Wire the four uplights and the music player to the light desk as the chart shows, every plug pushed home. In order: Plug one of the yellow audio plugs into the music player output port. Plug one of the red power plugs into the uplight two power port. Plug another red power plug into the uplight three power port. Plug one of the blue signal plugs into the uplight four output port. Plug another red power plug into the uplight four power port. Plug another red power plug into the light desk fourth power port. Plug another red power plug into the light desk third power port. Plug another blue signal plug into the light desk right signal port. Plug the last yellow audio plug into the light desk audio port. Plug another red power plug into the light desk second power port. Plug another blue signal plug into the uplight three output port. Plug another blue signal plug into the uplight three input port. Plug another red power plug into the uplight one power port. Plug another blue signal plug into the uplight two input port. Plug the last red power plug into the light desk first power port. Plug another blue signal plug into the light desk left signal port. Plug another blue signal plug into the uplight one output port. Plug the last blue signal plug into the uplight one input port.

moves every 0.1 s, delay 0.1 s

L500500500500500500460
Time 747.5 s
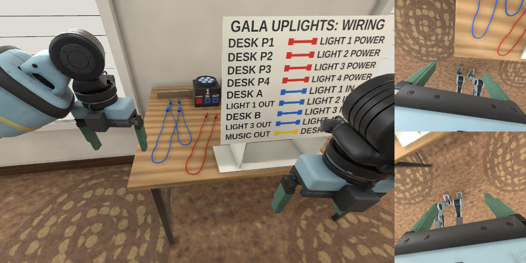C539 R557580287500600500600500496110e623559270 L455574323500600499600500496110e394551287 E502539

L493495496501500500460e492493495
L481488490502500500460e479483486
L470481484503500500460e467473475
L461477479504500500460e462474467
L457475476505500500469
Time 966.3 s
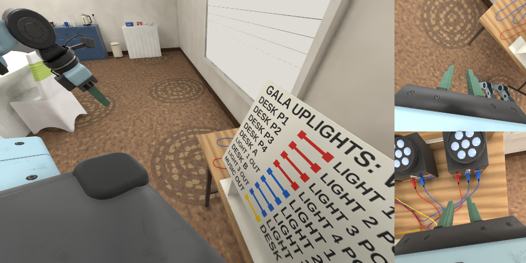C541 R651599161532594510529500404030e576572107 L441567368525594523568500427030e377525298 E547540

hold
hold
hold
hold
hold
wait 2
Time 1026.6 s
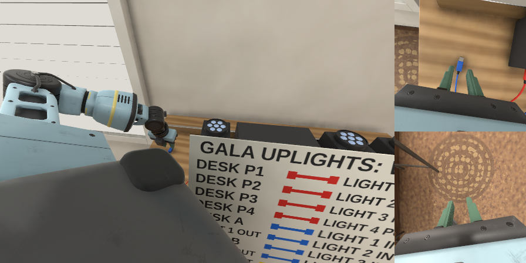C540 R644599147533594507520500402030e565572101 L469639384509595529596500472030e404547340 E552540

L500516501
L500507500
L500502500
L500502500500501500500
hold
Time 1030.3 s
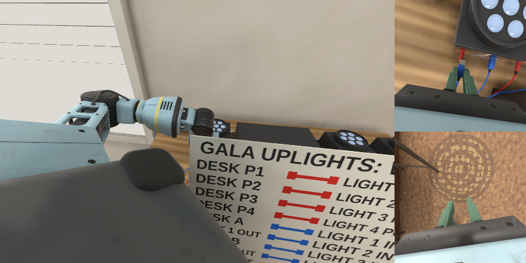C540 R644600147533594507520500402030e565572101 L510630370505595532599500483014e431565352 E552540

L500500500500499500500
hold
hold
L510503501
L519507502
L524511503
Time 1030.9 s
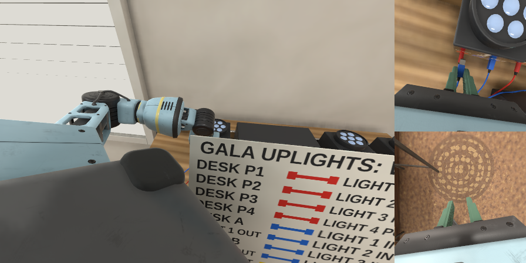C540 R644600147533594507520500402030e565572101 L513631370505595532599500484014e436567353 E552540

L522513503
L515515503
L508515503
L504510504500500499500
L502503504
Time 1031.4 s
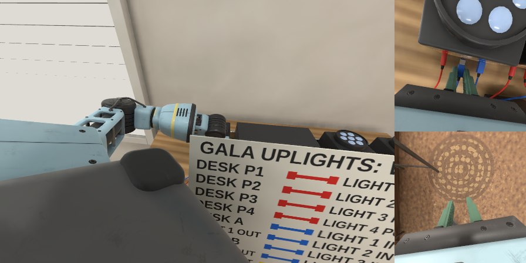C540 R644600147533594507520500402030e565572101 L521639372505595532599500484014e443572353 E552540

L501500505
L501500506
L501501505
hold
hold
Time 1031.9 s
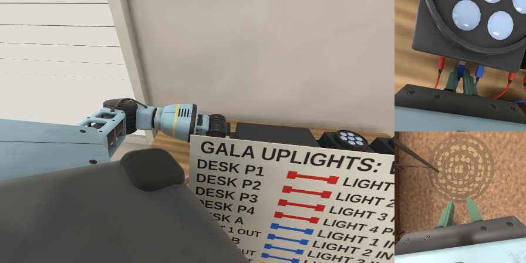C540 R644600147533594507520500402030e565572101 L522639374505595532599500484014e443572353 E552540

hold
L501500505
L501500508
L502500511
L502500512
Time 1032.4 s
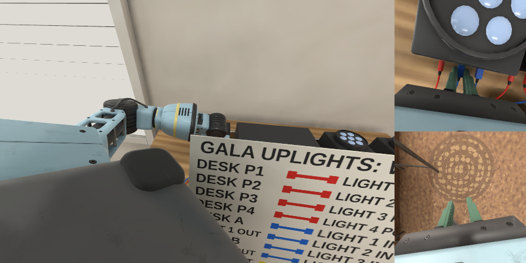C540 R644600147533594507520500402030e565572101 L522639376505595531599500484014e444572354 E552540

L502500510
hold
hold
L500500503
L500500499
L500500498
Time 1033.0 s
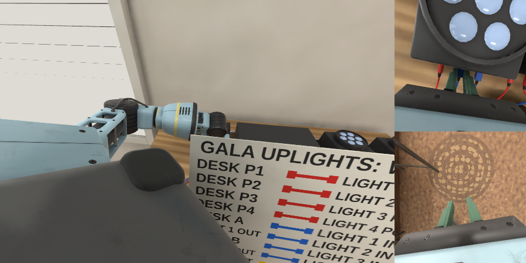C540 R644600147533594507520500402030e565572101 L522639376505595531599500484014e444572354 E552540

L500500498
hold
hold
L501500504
L502500510
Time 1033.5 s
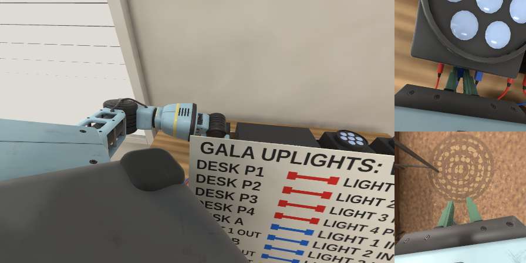C540 R644600147533594507520500402030e565572101 L522639376505595531599500484014e444572353 E552540

L502500511
hold
hold
hold
L501500504
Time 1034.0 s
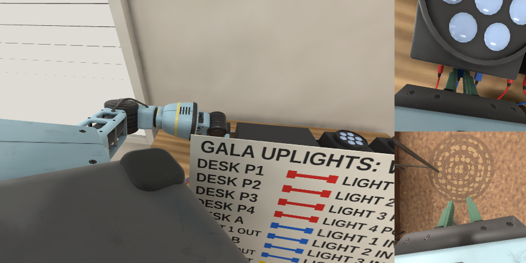C540 R644600148533594507520500402030e565572101 L522639377504595530599500484014e444572354 E552540

L500500499
L500500498
L500500498
hold
hold
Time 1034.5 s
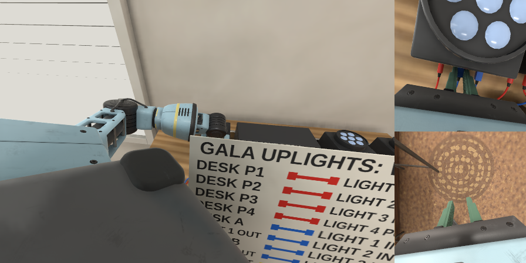C540 R644600147533594507520500402030e565572101 L522639376505595532599500484014e443572353 E552540

L500500499500500500514
L500500500500500500512
hold
L500498500
L499488496500501500500
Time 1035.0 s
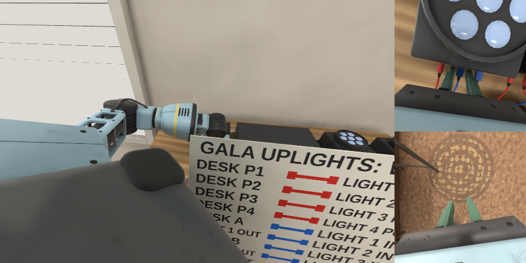C540 R644600147533594507520500402030e565572101 L522639376505595532599500484026e443572353 E552540

L498476490499503500519e494487503
L498468478498508501500
L498465468497513501500
L497465463496516501500
L497465461495517502500
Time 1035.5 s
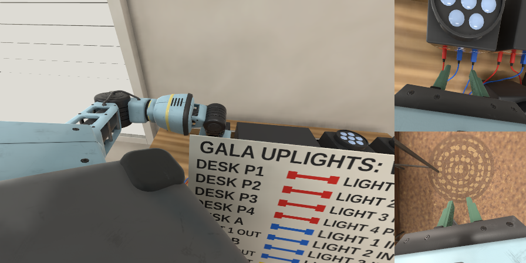C540 R644599147533594507520500402030e565572101 L521624365509596528596500470045e440566354 E552540

L497465461495518503500
L497466461496518503500
L497466461496517503500
L497468462496517503500
L498473469497514502500
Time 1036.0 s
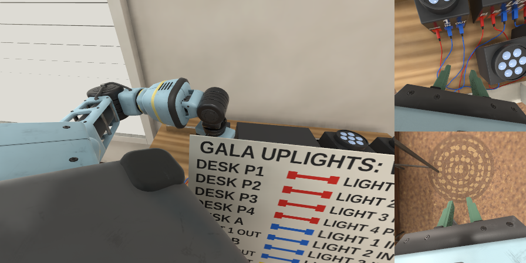C540 R644599147533594507520500402030e565572101 L519604342512598516579500439045e439560355 E552540

L498480477498511502500e507492502
L499490487
L500496495499502501500
hold
hold
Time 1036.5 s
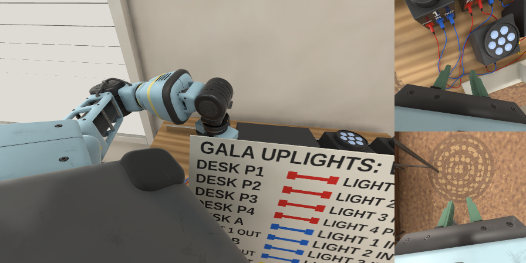C540 R644600147533594507520500402030e565572101 L519598336512598513573500431045e441558356 E552540

hold
hold
hold
hold
hold
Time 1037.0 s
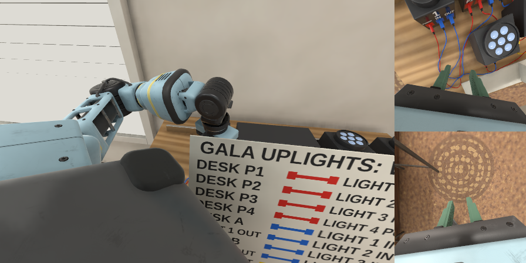C540 R644600147533594507520500402030e565572101 L519598336512598513573500431045e441558356 E552540

hold
hold
hold
hold
hold
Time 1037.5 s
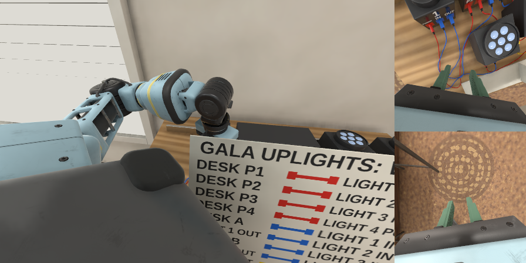C540 R644600147533594507520500402030e565572101 L519598336512598513573500431045e441558356 E552540

done
